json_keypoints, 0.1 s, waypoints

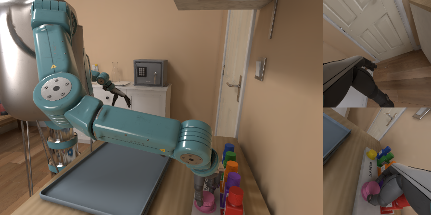R 384 -579 59, 0 0 -100, 91 41 0, 24, tips 16 18 124, 15 71 125, 6 45 63. L 335 369 43, 0 0 -100, -100 0 0, 96, tips 15 12 123, 21 -106 124, 4 -106 125. Base. Camera 111 -915 419, 37 89 -28, 93 -38 2
{"right": {"points": [383.9, -579.4, 179.2, 363.9, -588.4, 59.1, 404.5, -570.2, 59.3], "thumb": [15.7, 18.4, 124.3], "index": [15.4, 71.1, 125.1], "middle": [6.4, 44.7, 62.6]}, "left": {"points": [335.4, 368.7, 163.4, 277.4, 368.7, 43.4, 393.4, 368.7, 43.4], "thumb": [15.2, 11.9, 123.1], "index": [21.2, -105.6, 124.2], "middle": [4.1, -106.2, 125.3]}, "base": [0.0, 0.0, 0.000]}

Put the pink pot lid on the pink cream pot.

{"right": {"points": [383.8, -579.2, 179.3, 370.4, -585.7, 59.3, 397.9, -573.0, 59.3], "thumb": [14.8, 18.4, 124.2], "index": [16.3, 71.1, 125.1], "middle": [6.4, 44.8, 62.6]}, "left": {"points": [335.3, 368.3, 163.7, 277.2, 368.3, 43.7, 393.2, 368.3, 43.7]}, "base": [0.2, -0.2, 0.000]}
